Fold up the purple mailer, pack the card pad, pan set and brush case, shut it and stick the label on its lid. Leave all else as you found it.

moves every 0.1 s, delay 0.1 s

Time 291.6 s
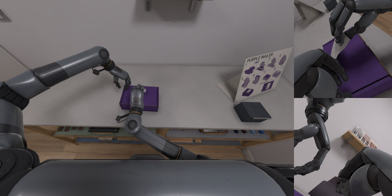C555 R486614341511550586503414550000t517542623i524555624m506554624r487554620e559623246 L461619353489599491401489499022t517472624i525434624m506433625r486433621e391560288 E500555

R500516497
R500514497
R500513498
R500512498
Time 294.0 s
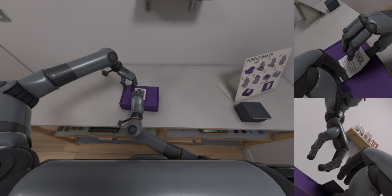C555 R486624339511550586503413550026t517522622i525565624m506565625r486565621e560623245 L471621352490599491401489498022t517472624i525434624m506433625r486433621e396562291 E500555

Rt499504501
Rt499504501
Rt500504501
Rt500504500
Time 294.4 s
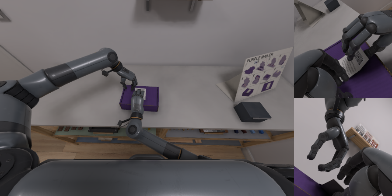C555 R486624339511550586503413550024t517525624i525565624m506565625r486566621e560623245 L471621352490599491401489498022t517472624i525434624m506433625r486433621e396562291 E500555

hold
hold
hold
R500500499500504500500t500501500 L508501499
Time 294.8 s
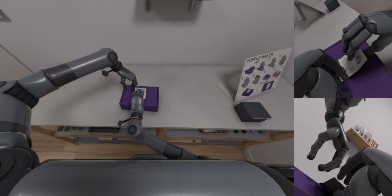C555 R486624339511550586503413550020t517529624i525565624m506565625r486566621e560623245 L471621352490599491401489498022t517472624i525434624m506433625r486433621e396562291 E500555

R500500498500508500500 L515502499
R500500498500506500500 L519502499
R500500499 L519502499e508500507
L519502498
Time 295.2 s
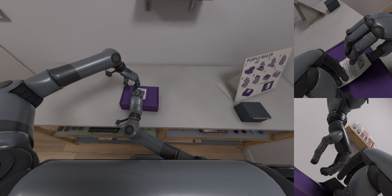C555 R486624338517550585507413550019t517529624i525565624m506565625r486566621e557623244 L477621352490599491401489498022t517472624i525434624m506433625r486433621e398563293 E500555

Rt500499500 L517503499
L511508499
L504513500
L500515500
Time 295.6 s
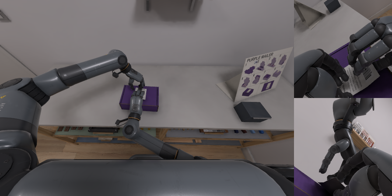C555 R486624338517550585507413550020t517529624i525565624m506565625r486566621e556623244 L483623351489599491401489498022t517472624i525434624m506433625r486433621e401564296 E500555

L500514500
L500508499
hold
L499503500
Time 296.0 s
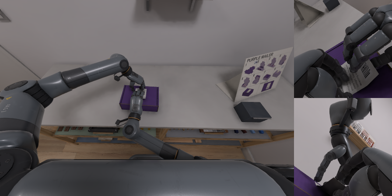C555 R486624338517550585507413550021t517528624i525565624m506565625r486566621e556623244 L484628352490599491401490498021t517472624i525435624m506435624r486433621e402566296 E500555

Li500498501
L499503500m500498501
L499505500
L499507500i500497501
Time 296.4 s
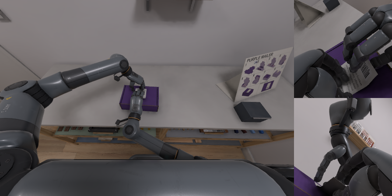C555 R486624338517550585507413550021t517527624i525565624m506565625r486566621e556623245 L484628352490599491401490498021t517473624i525435624m506435624r486433621e402566296 E500555

Rt500501499 Lm500497501
Rt500502499 Li500496501
Li500495501m500496502
Rt500503499
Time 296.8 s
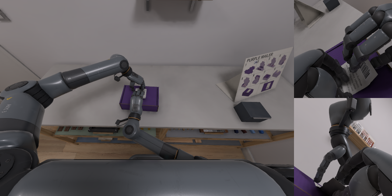C555 R486624339517550585507413550022t517526624i525565624m506565625r486566621e556623245 L484628352490599491400490498020t517473624i525436624m506435624r486433621e402567296 E500555

Rt500503499 Lm500495502
Li501494501
Rt500500501 Lm500495503
Lm500494503
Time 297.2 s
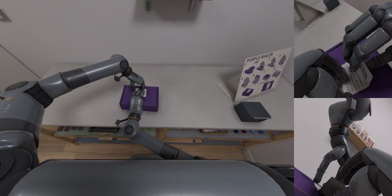C555 R486623338517550585507413549020t517529623i525565624m506565625r486566621e556623245 L484628352490599492400490498021t517473624i525433625m506435623r486433621e402567296 E500555

R500501500 Li500497501
R499501493
R498500486 L499506500
R497499481 Li500498501m500493503
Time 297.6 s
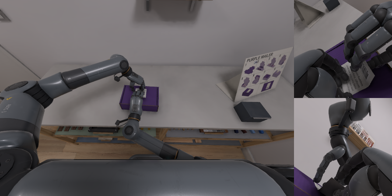C555 R486624336517550585507413550020t517528624i525565624m506565625r486566621e557623243 L484628352490599492400490498022t517473624i525432625m506435624r486433621e402567296 E500555

R496497479
R496490477
R499481477 L500506500i500499500m500492503
R512472483 L502499500m500492504
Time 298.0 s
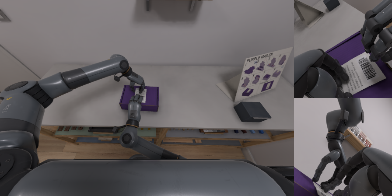C555 R484621327517550585507413550020t517528624i525565624m506565625r486566621e557623239 L484628352491599492400490498022t517473624i525433625m506435624r486433621e402567296 E500555

R525465490 L506493499
R532462493 L514493498i500501500
R531463493 L519498497500501500500m500500499
R519477495 L513506497m500505498
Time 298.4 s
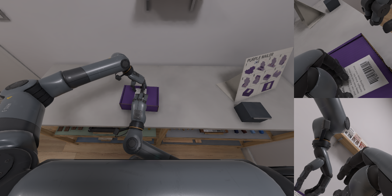C555 R493607321517550585507414550020t517528624i525565624m506565625r486566621e564623232 L487626351490599491401490498026t517473624i525432625m506428628r486433621e404566296 E500555

L503510498i500501499m500506497
R499500500 L498502494
L496495487e490493495
L498493481m500501500
